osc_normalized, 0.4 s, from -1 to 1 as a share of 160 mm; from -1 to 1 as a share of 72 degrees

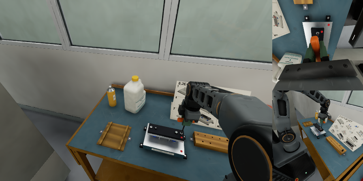R 444 8 218, 0 0 -100, -100 -9 0, 15. Base. Camera 26 182 687, 79 14 -59, 17 -99 0

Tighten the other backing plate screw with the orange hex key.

[0.000, 0.000, 0.000, -0.001, -0.001, -0.653, 1.00, 0.000, 0.000, 0.000]
